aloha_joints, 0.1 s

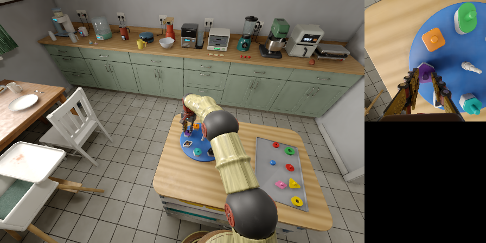R joints -31 49 18 57 0 56 43, 687 402 75, 1 0 -100, -19 -98 -1, 30. Torso joints 307. Base. Camera 56 224 915, 62 22 -75, 33 -94 0
[-0.548, 0.860, 0.308, 0.989, 0.001, 0.970, 0.743, 0.23, 0.307, 0.000, 0.000, 0.000]

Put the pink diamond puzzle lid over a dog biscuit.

[-0.531, 0.786, 0.317, 1.044, 0.001, 0.982, 0.743, 0.23, 0.307, 0.000, 0.000, 0.000]
